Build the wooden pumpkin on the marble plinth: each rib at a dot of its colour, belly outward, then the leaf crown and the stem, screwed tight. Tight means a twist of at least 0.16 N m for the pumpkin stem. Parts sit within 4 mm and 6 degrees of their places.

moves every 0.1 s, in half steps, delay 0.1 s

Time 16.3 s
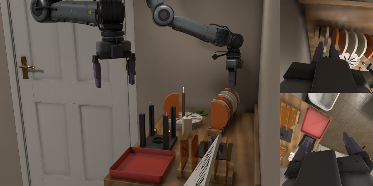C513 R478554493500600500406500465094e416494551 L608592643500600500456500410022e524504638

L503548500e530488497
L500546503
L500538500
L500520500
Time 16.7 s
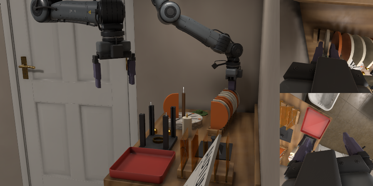C513 R478554492500600500406500465094e416494551 L608603643500600500456500410022e531501637

hold
hold
L501500499500500500478
hold
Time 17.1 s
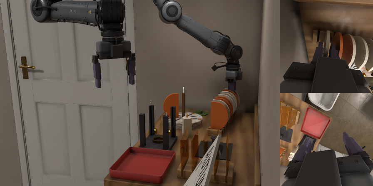C513 R478554492500600500406500465094e416494551 L608604643500600500456500410022e533500637

hold
hold
hold
hold
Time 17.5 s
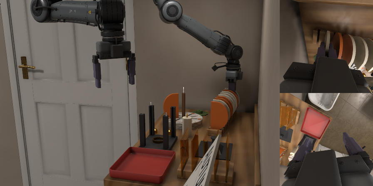C513 R478554492500600500406500465094e416494551 L608604643500600500456500410012e533500637

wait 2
L499456501
L499410501
L499390501
L501382499
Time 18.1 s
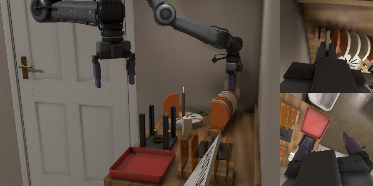C513 R477554492500600500406500465094e416494551 L608591644501600500456500410012e526503637

L499378499499502501500
L487386495500508503500
L456420481501532501500
L421456464500558500500
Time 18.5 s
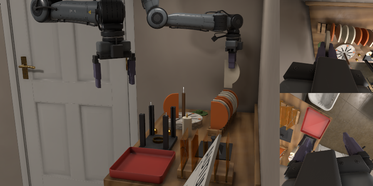C513 R478554493500600500406500465094e416494551 L606566643501600500451501413012e518506642

L399484457499570501500
L396494457500574503500
L399500457500576503500
L397500456499576501500
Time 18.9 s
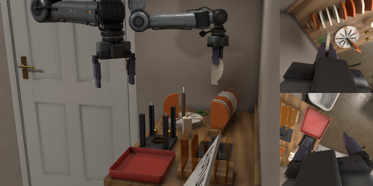C513 R478554492500600500406500465094e416494551 L585562633500600500413500451012e498509646

L397496456500576500500
L399490457500574500500
L400482459499574501500e424482532
L399478457499574501500e430478539
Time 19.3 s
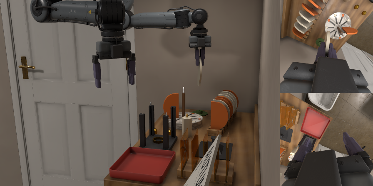C513 R478554492500600500406500465094e416494551 L562560623501600500400501507012e477507650

L399486457500574500500e439474545
L403502459500572500500e454474550
L424534467500556503500e479480549
L450566478499538501500e501490540
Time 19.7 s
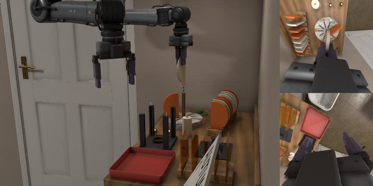C513 R477554492500600500406500465094e415494550 L540559614501600500419500559012e464501661

L476582489500518500500e514498525
L492586497500504500500
L500586500
L500586500
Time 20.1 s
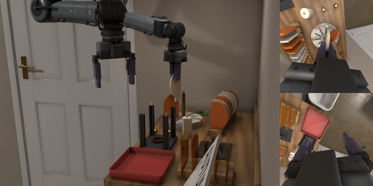C513 R478554493500600500406500465094e416494551 L535577611500600500427500569012e467500668

L501586501
L501578501
L501546501
L500514500
